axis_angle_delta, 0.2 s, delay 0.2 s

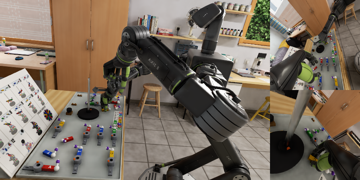R 534 7 21, 0 0 -100, 65 -76 0, 11, tips 15 30 125, 23 56 125, 6 56 125, -10 40 64, -21 39 58. L 364 328 310, 0 0 -100, -70 71 -1, 31, tips 15 -24 125, 24 -70 126, 6 -70 125, -10 -40 66, -21 -39 59. Base. Camera 197 905 547, 16 -91 -37, -97 -22 11

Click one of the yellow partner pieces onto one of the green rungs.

right position: 0.3 -3.0 3.5; rotation: -0.06 0.07 -1.00 2.4; gripper: 0.0; thumb: 0.2 2.6 -0.9; index: -0.2 -0.9 -0.4; middle: -0.1 -1.0 -0.5; ring: 0.0 0.0 -0.5; little: 0.1 0.0 -0.3
left position: 0.1 0.0 0.0; thumb: 0.0 0.0 0.0; index: 0.1 0.0 0.0; middle: 0.0 -0.1 0.0; ring: 0.0 0.0 0.0; little: -0.1 0.0 -0.1
base: 0.0 0.0 0.0
